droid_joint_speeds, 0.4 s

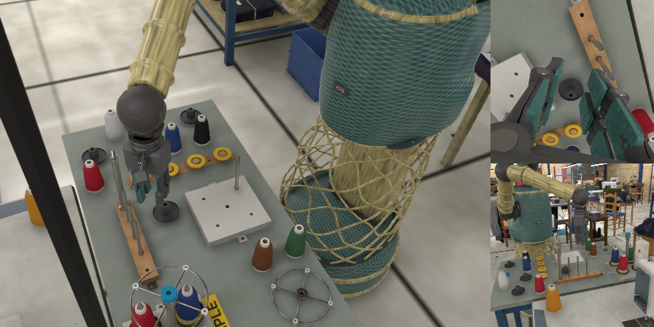R joints 127 5 43 73 -38 -69 6, 859 49 211, -1 0 -100, 58 -81 0, 30. Torso joints 532. Base. Camera 1147 662 980, -47 -52 -71, -78 62 6

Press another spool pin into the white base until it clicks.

[-0.27, -0.14, -0.04, -0.51, 0.03, -0.12, -0.21, 0.73, 0.000, 0.000, 0.000, 0.000]
